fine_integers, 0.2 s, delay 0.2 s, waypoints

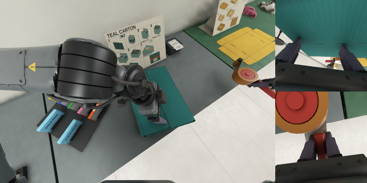R 523 -765 88, 40 7 -91, 46 -88 13, 26. L 321 -91 252, -4 -55 -84, 100 -7 0, 94. Base. Head 0 64. Camera 221 0 599, 44 0 -90, 0 -100 0
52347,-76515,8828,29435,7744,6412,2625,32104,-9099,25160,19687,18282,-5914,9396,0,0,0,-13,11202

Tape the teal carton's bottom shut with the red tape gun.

52362,-76476,8997,29407,7712,6515,0,33479,-7553,24870,19473,18567,-5763,9304,-1120,-496,-268,-51,11204
